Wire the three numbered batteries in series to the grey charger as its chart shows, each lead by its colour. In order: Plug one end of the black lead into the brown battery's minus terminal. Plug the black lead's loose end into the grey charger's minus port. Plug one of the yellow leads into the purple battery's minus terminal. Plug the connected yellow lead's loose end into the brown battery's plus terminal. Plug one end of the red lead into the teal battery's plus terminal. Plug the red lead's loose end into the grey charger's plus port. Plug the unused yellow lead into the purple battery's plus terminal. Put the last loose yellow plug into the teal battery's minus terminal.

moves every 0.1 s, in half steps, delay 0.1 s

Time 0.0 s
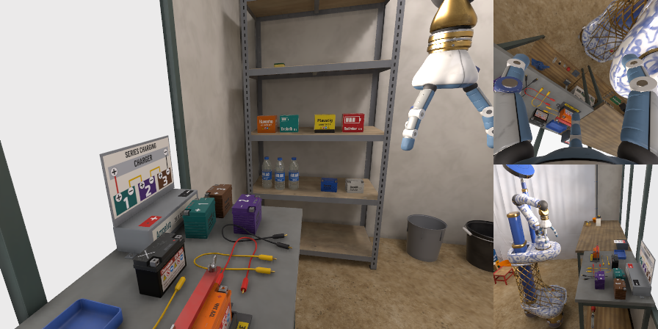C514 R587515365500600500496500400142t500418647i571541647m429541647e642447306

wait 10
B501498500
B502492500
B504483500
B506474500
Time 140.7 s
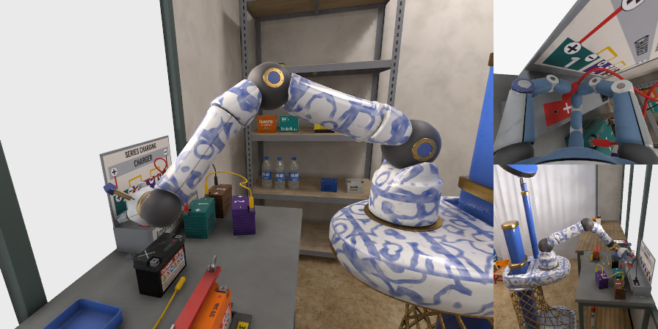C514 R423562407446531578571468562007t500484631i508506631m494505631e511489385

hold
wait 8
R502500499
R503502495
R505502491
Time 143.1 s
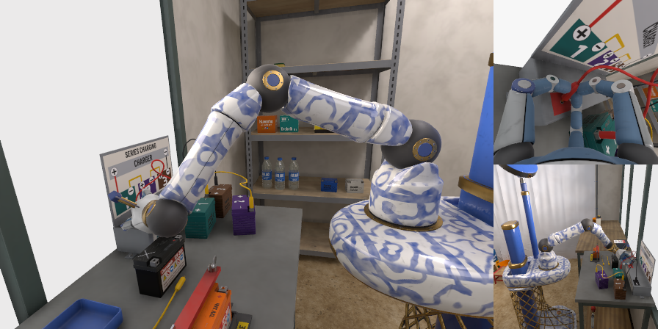C514 R425567405446531578571468563007t500484631i508506631m494505631e511490384

R502512509
R499498498
hold
hold
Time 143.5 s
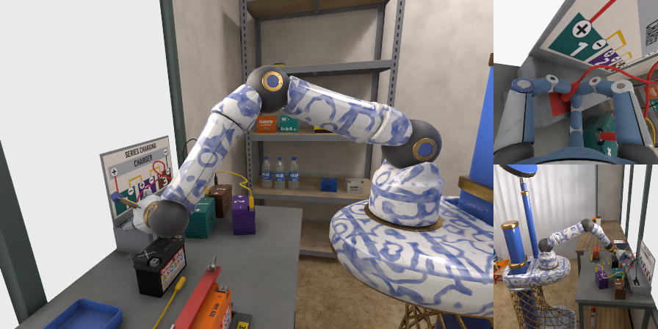C514 R425567405446531578571469563007t500484631i509506631m494505631e510490385

hold
hold
hold
hold
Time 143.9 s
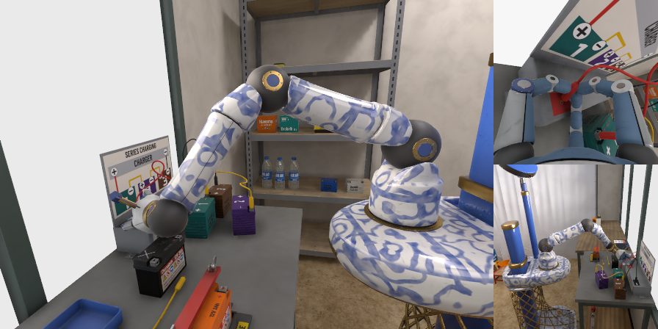C514 R425567405446531578571468563007t500484631i509506631m494505631e511490385

R502502499493500495500
R502502499488500492500
R504500499480502491500
R506502495475504495500
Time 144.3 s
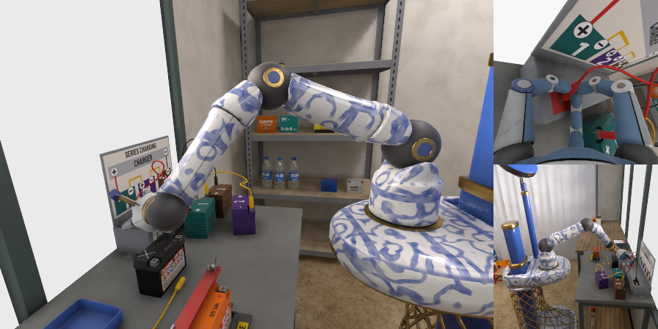C514 R426567405447536577571469564007t500484631i509506631m494505631e511489386

R507502496476506496500
R507502496477506498500t500513492i495489493
R507502496480506498500
R508502494479506499500
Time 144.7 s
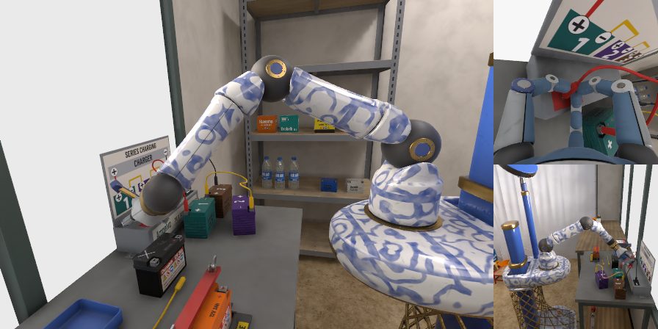C514 R427567405451551571573479565007t500483632i509505631m493505632e513485390

R508504494479506499500
R509504495479508499500
R509504495480508498500i496490495m502488493
R509504495480508498500
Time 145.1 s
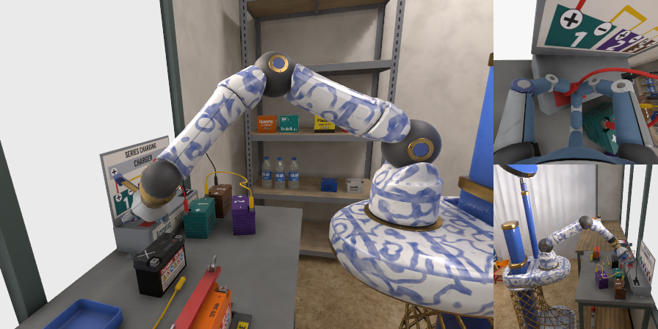C514 R428568404454560565576489564007t500483632i508505630m493505632e515482394

R509504495477510498500
R509504495477510498500t500514489i497491496
R506502498486506499500
R503502497494502499500
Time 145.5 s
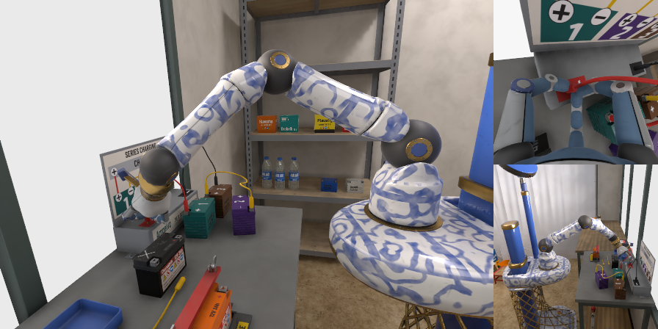C514 R429568404459570559580497560007t500482633i508504629m494505632e516481398

Ri498492498m501488493
hold
R503504497t500520484i495491496m504487491
R503508497497500503500t500525478i489487489m510483483
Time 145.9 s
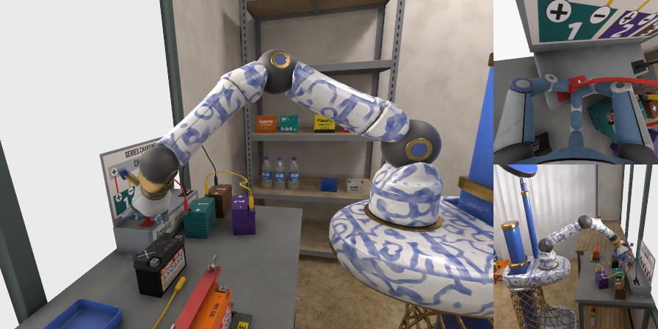C514 R429568404459570558580498559007t500482633i508504630m494505632e516480398

R503512500494500505500i488487488m511483482
R504514502494500502500t500522481
R504514502495500497500m510481483
R504512502499500496500
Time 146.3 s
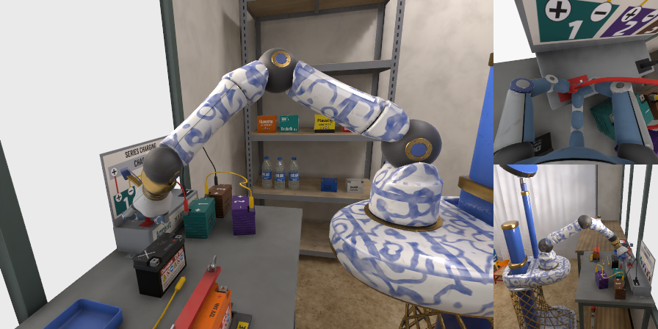C514 R429569403457571556580502559006t500483632i508504630m495506631e517480399

R503514500506500498500i488487489m508481485
R503514500508500501500
R504516502504500505500
R505514503498500504500i488488490m507480485
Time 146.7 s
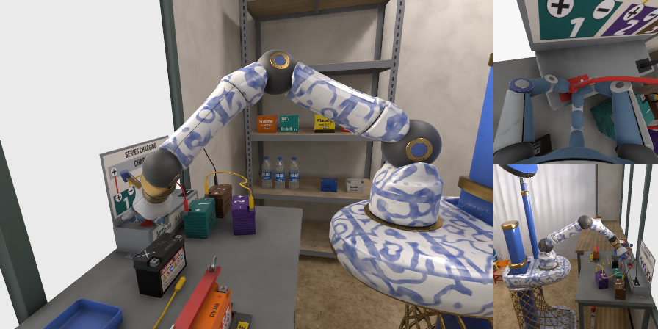C514 R429570403456569557580501559006t500482631i509503630m496506630e516481398

R504514505494500499500
R503514503
R501516502501500494500t501522481i489488490m506480485
R503518500503500495500
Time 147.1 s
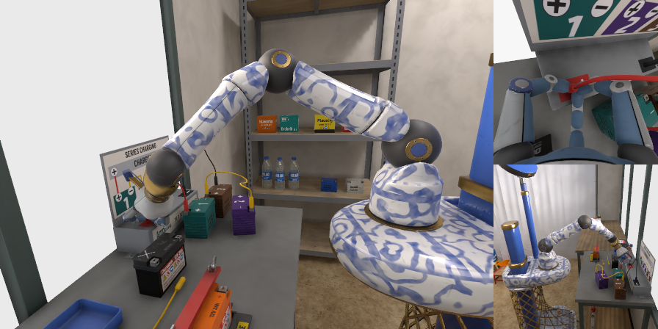C514 R429570403455570555580504559006t500482631i509503630m496506630e517480399

Rt500521487i480490481m516487480
hold
hold
R504520502
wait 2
R501500502500500497500t500511494i489494492m509492491
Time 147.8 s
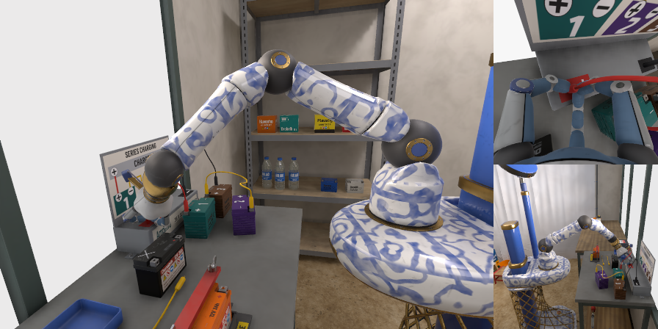C514 R429570403456570556580504559006t500483631i509504630m497506630e516481399

Rt500500499i499500500m501500500
R504498502503500497500t500499500i501500500m499500500
R504494499t500498500i501500500m498501500
R506486495t500498500i501500500
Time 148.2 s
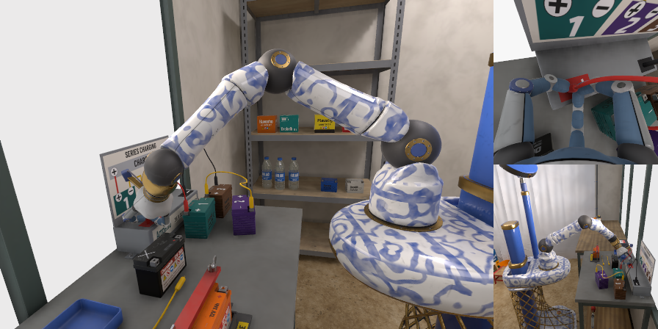C514 R429570403456571556580503559008t500481632i509505630m496507631e517480399

R510476490t500498499i502501499m498502499
R516464482t500494500i508505501m490505501
R522460474500498497500t500496501m488504502
R538464458498492488500t500500501i506504502
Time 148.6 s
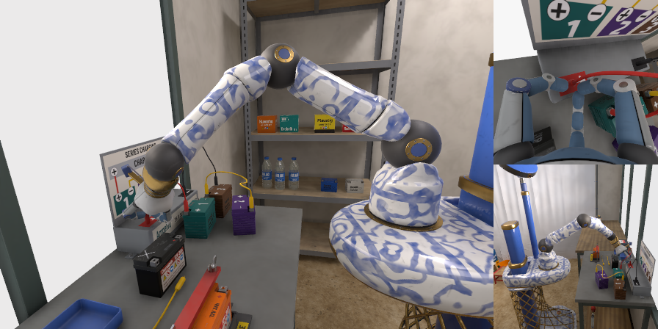C514 R431566401457570556580502559015t500478631i512506630m493509630e519477398

R555474447498484476500m494501501
R562486441498470460500
R561498439495458450500t500501500i501501501m498500500
R558504442491452445500
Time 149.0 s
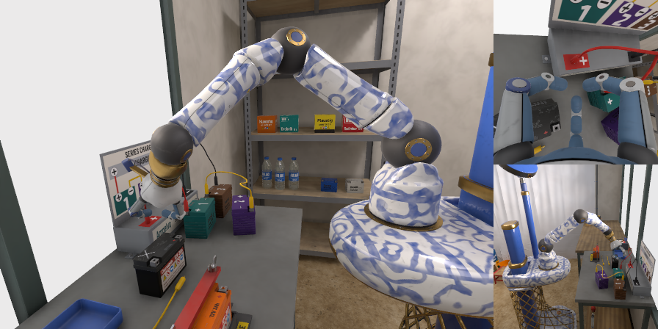C514 R441560391462577551572490569026t500478632i518510632m483511632e524470397

R558508444488450445500
R556510446485446447500e500510534
R555512447483444452500e495518538
R555516447480442454500
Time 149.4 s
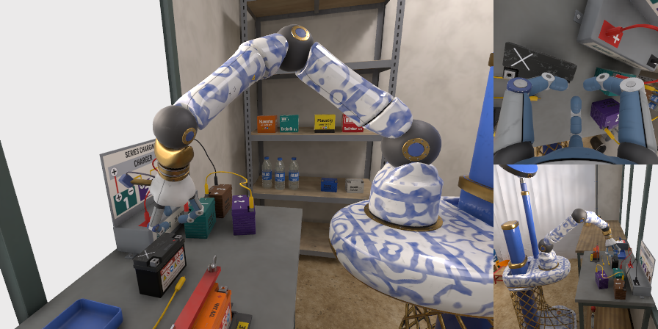C514 R454561378477591534536475590027t500478632i518511633m481511632e526469402

R552518447477442457500
R549520452477444462500
R542522460477450469500
R533522468481462477500
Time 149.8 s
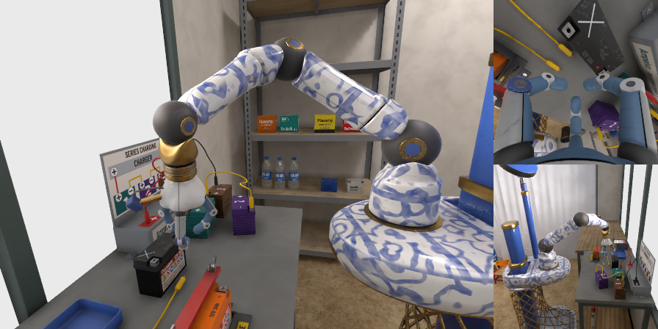C514 R465565367495599515490485598027t500478632i518511633m481511632e524474409

R522522477484474484500
R514522486491486492500
R509522492
R505514496
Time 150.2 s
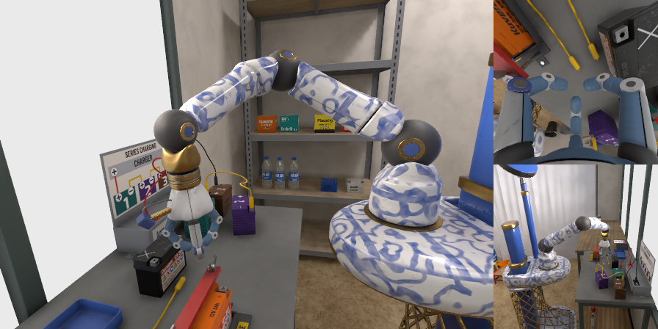C514 R471570362505600505469497595027t500478632i518511633m481511632e521479413

hold
hold
hold
R502514499
R503528495
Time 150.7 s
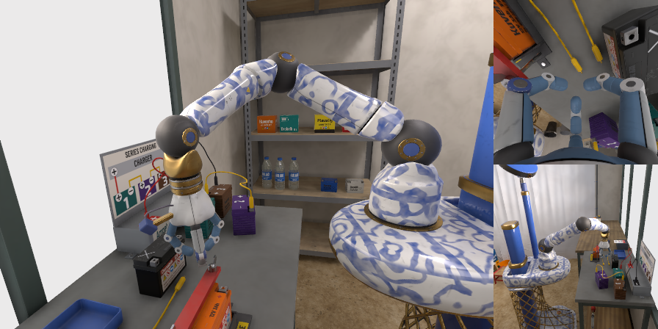C514 R471572361505600504469498595027t500478632i518511633m481511632e521480413

R502542490498498501500
R502550490
R502554496500498503500
R503552497500498503500
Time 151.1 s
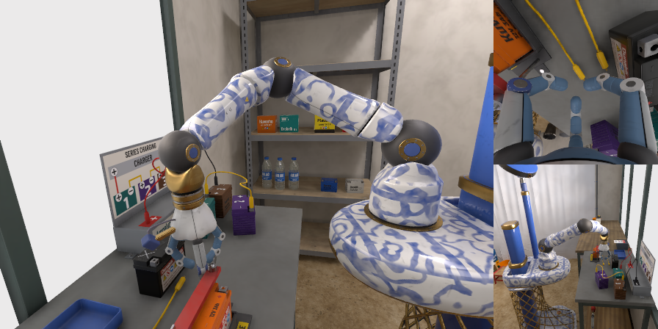C514 R472580360505600504468498595027t500478632i518511633m481511632e518483412

R502546499
R502538499
R501528502
R501520502
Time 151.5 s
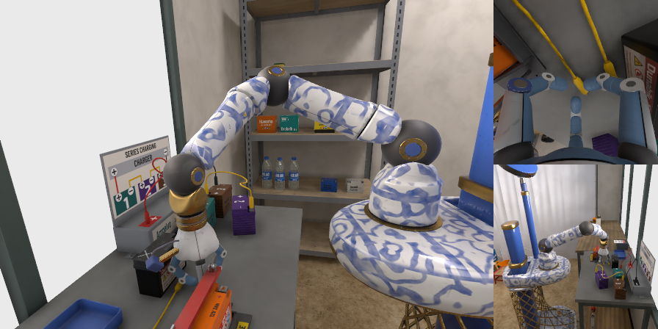C514 R472589359504600504467498594027t500478632i518511633m481511632e516488411

R500514500
R500510500
hold
R501506502500500500500
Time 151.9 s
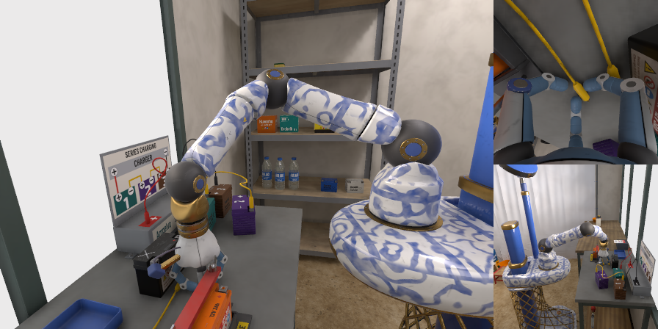C514 R472592359503600504467498594026t500479632i518511632m481511632e515489411

hold
Rt500500502
Rt500502501i499499501m502498500
R501504502t500504501i497497501m504497500
R501502502
Rt500503501i497497501m504498500
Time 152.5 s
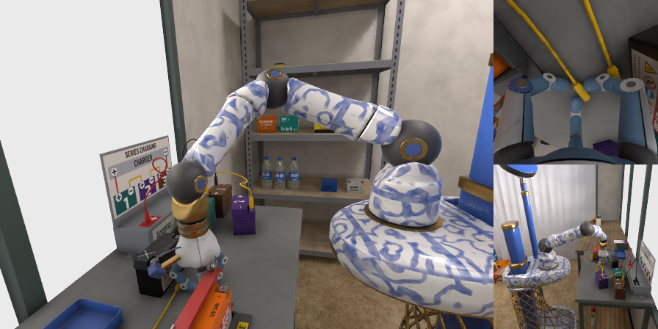C514 R472592359503600503467498594023t500481632i517511632m483510632e515489411

Rt500503501i497498501m504498500
Rt500503500i496498500m504498500
R501500502t500504500i501500500m500501500
Rt500499500i499500500m501499499
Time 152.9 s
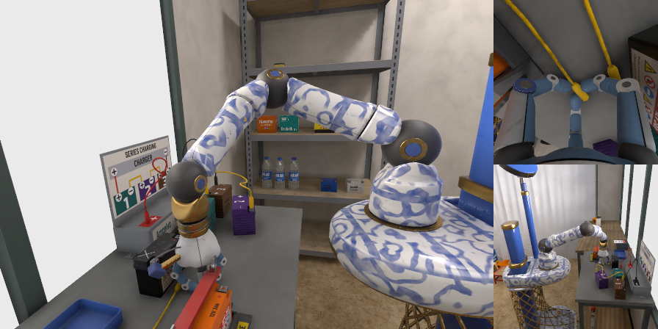C514 R472592359503600503467498594015t500485632i514508632m487508633e515489411

Rt500503497i494497496m507496495
Rt500506495i488493492m513493491
Rt500510493i485491489m515492489
R500500500
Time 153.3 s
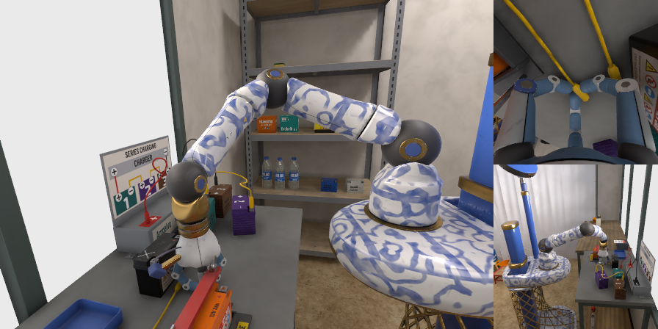C514 R472592359503600504467498594010t500487630i513508631m490504630e515489411

Rt500508496i485491490m512496492
R498502501
Rt500508496
R500502500m512499493
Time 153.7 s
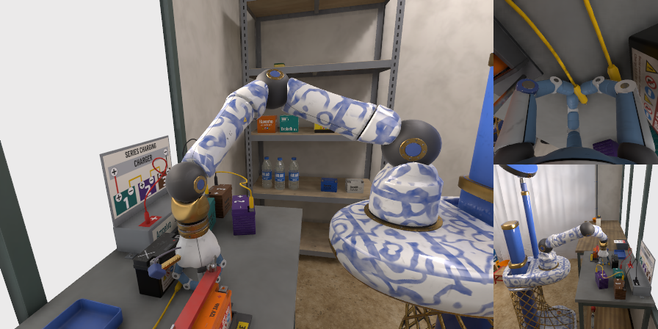C514 R472593359503600504467498594007t500489630i511509631m491500629e515489411

hold
hold
R500490500
R500478500
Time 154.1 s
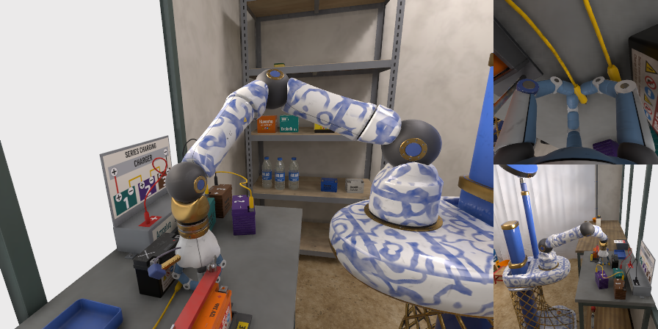C514 R472592359503600504467498594007t500489630i511510631m491499629e515489411

R500464500
R500454500
R500436500
R500418500
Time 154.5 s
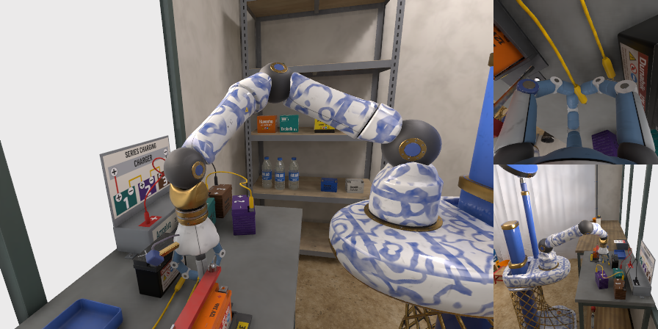C514 R472584359503600504467498594007t500489630i511510631m491499629e517486412

R498396501496496501500
R496378501493492504500
R493370504488492505500
R488368505485492507500
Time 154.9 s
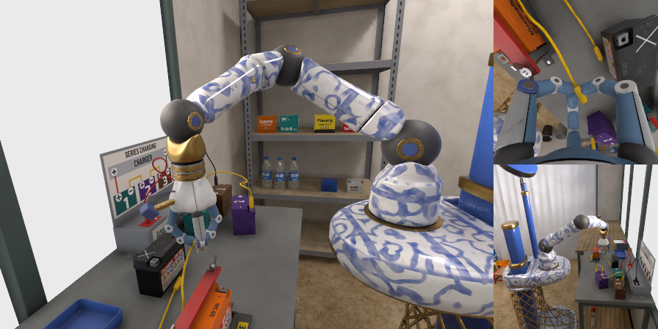C514 R471561359501600500464500593007t500489630i511510631m491499629e524476414

R485368507482492510500
R482368510481490511500
R479368509477490513500
R478372508475490513500
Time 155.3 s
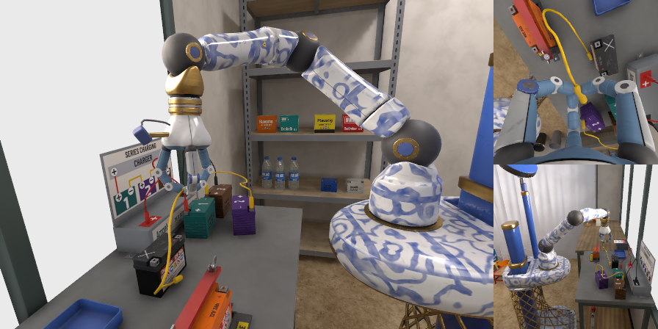C514 R468534361493599487457509590007t500489630i511510631m491499629e534467419

R478372508473492515500
R478368511473492517500
R482370512474492519500
R491372518474492519500
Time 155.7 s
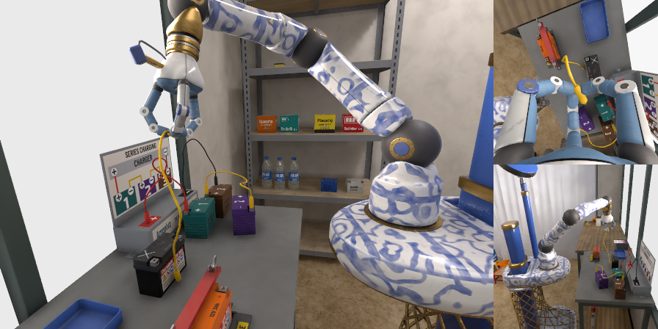C514 R464506362483593469450520585007t500489630i511510631m491499629e541464424

R512376527473492517500e529502535
R536388538474492519500e539514556
R564424549476492518500
R586462554477494516500
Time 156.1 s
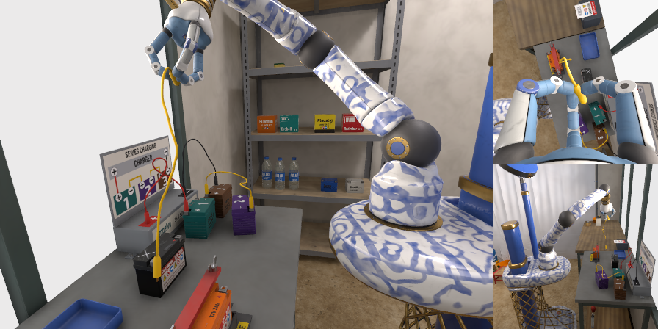C514 R468482368473583451442527577007t500489630i511510631m491499629e547465431

R593494553480494514500
R588514547482494512500
R576530538485494510500
R568540535488494510500
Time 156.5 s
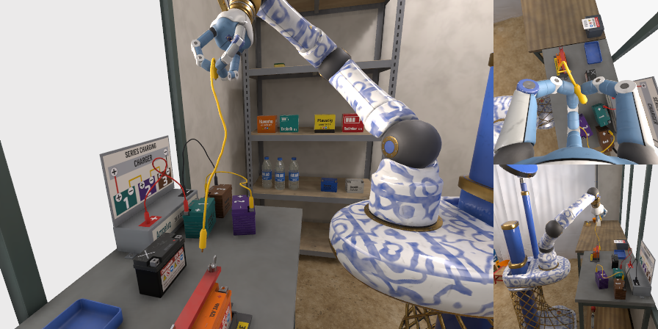C514 R486481378467573440436530571007t500489630i511510631m491499629e566472450

R557550531489496509500
R547564526488496507500e560570547
R532590517488496507500
R520612512489498506500
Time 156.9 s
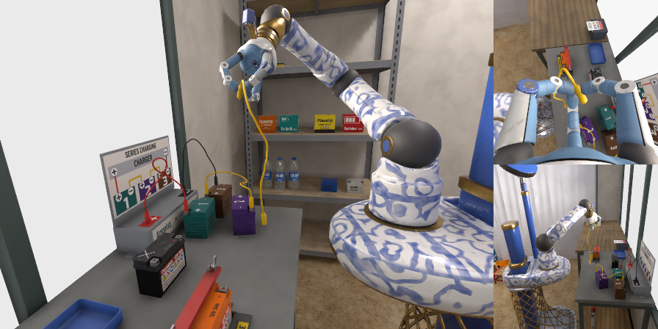C514 R497492383463565434433530567007t500489630i511510631m491499629e580486462

R510614518493500504500
R503602532493500501500e536576522
R500584562481508495500e549594519
R500568594465514490500e558620514
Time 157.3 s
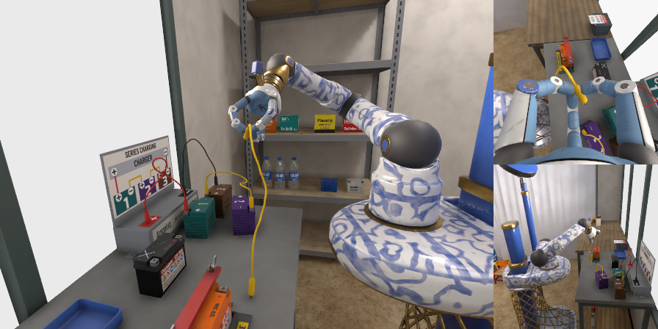C514 R498515388461559429432533565007t500489630i511510631m491499629e588505468

R499554615453518487500e559628503
R496544620450518487500e553622492
R495540623447518487500e537608485
R496544620446514485500e523586484
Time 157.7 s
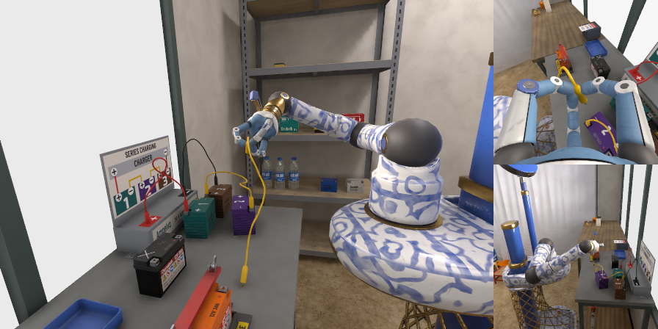C514 R498525412456536418443560557007t500489630i511510631m491499629e600530469

R495560610449510482500e516572482
R496578589456508484500
R498594554474504490500
R499598521e503544485
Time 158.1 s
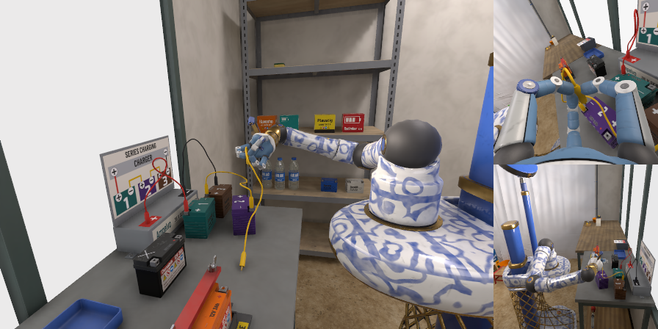C514 R498539432452511413454581536007t500489630i511510631m491499629e603548465

R500584503e505522491
R498562501e505506496
R498546501e504498499
R501532502e504494502
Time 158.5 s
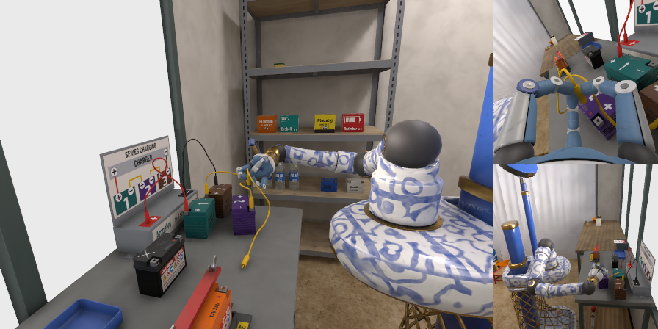C514 R497555433452510413454582535007t500489630i511510631m491499629e604555462

R501516502500500500500e504494502
R500506500t500508495i486488489m513498492
hold
hold
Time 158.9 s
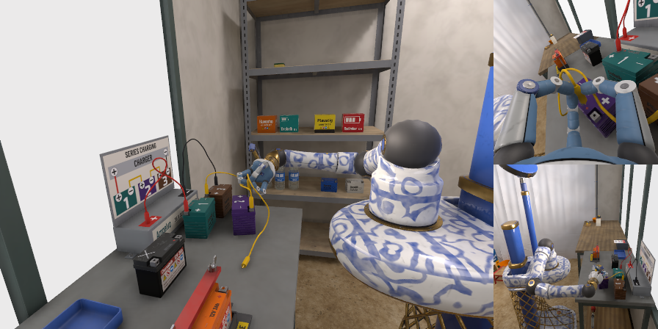C514 R497558434452510413454582535007t500489630i511510631m491499629e604554463

hold
hold
R501500504
R500502510
R500502513
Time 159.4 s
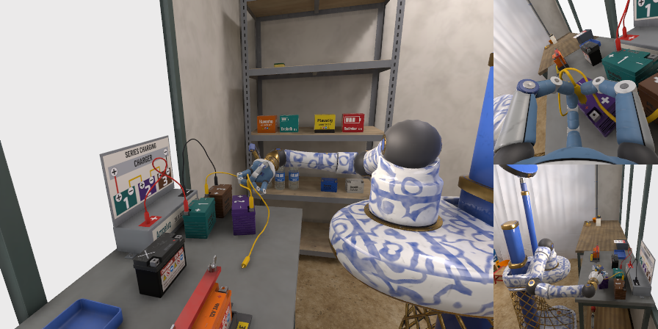C514 R498559434452510413454582535006t500489630i511510632m491499629e604554463

R499504511
R500504510
R502504512
R500502513
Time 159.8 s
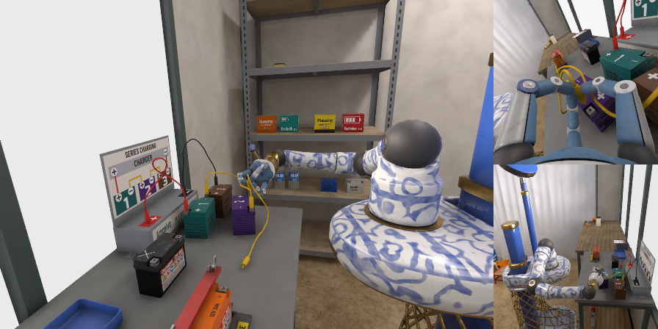C514 R498559436452510413454582535006t500489630i511510632m491499629e603554463

R499502511
R499504506
R500508500
R499510496
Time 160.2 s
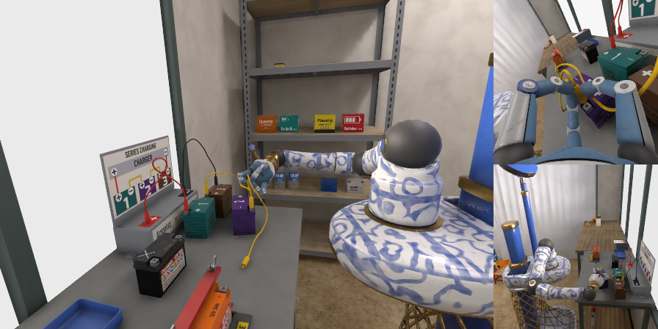C514 R498560438452510413454582535006t500489630i511510632m491499629e603554463

R499510496
R499510496
R498512494
R498510494
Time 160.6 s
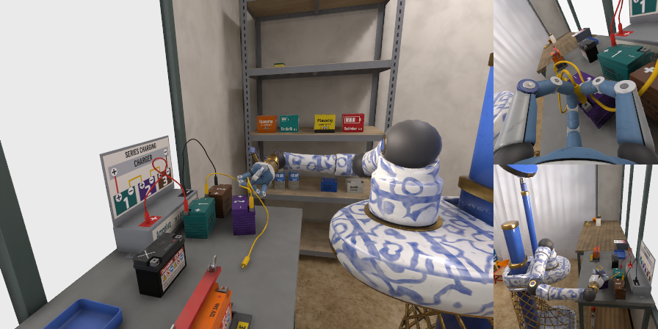C514 R497563438452510413454582535006t500489630i511510632m491499629e603555462

R501510494
R501510494
R500498500
hold
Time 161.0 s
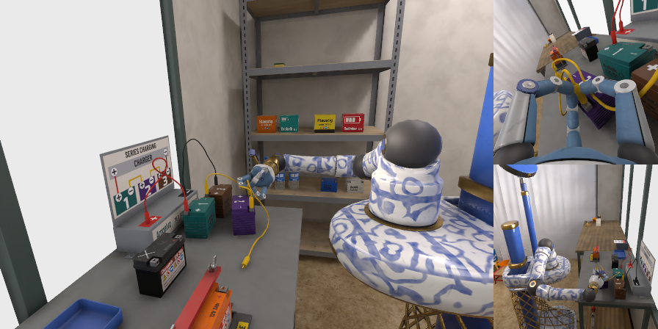C514 R497564436452511413454582535006t500489631i512509632m492498629e603556462

hold
R500500500
hold
hold
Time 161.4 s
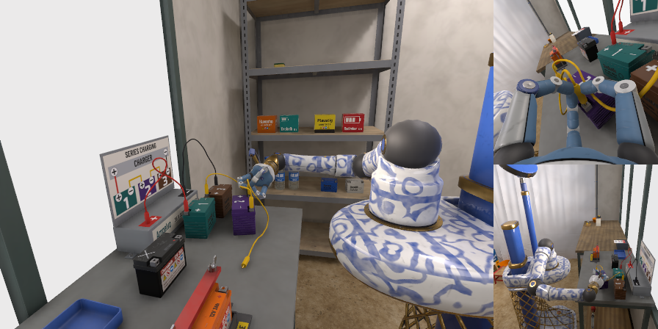C514 R497563437452511413454582535006t500489631i511509632m492498629e603556462

R500500500502500499500
R500502500503500497500
R500502500504500499500
R501502502506500498500
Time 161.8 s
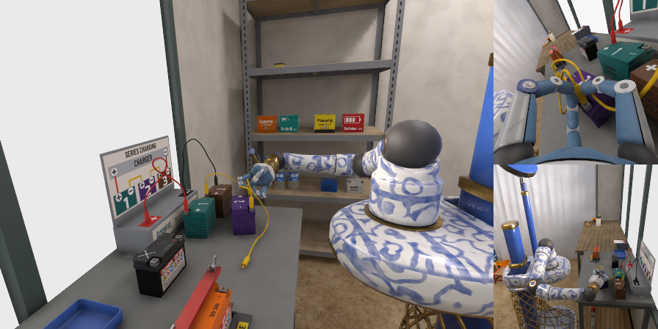C514 R497564437453512413455582536006t500489631i511509632m492498629e603555462

R503502503507500499500
R503504503508500501500
R501504502508500501500
R504504502508500501500
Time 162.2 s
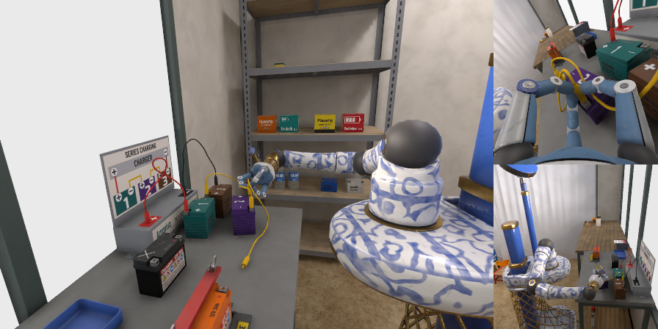C514 R498564437453517414455580540006t500489630i511509632m492498629e603554463

R503504503507498499500
R503504503506498501500
hold
R501502502502500499500
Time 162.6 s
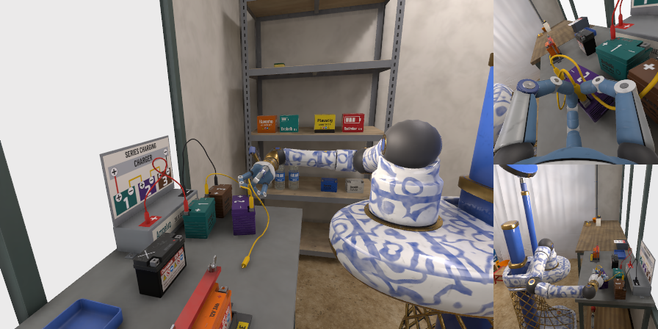C514 R498564438453521414454578543006t500489630i511509632m492498630e603552464

hold
hold
Rt500511493i482487486m515498489
R501506502t500516488i476484477m521495481
R501508502t500517487m522494480
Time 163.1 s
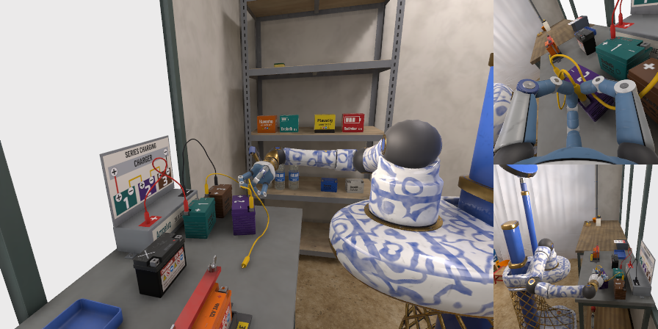C514 R498564438453521414455578544006t500489630i511509632m492498630e604552464

R500510500503500500500i476483476
R500510500504500499500
R502510499503500500500
R503510500498500504500
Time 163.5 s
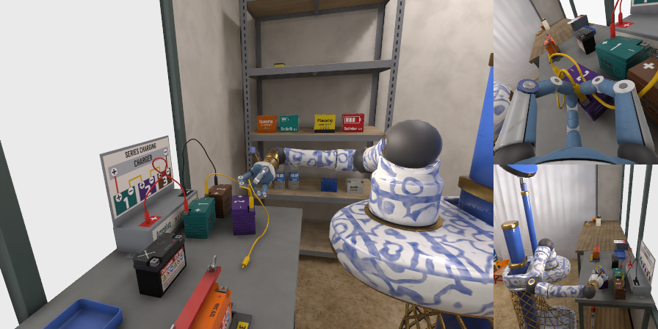C514 R498565438453522414454577545006t500489630i511509632m492498630e604552464

R501510502494500502500
R500510503493500498500
R498512501495500494500
R498508501499500493500
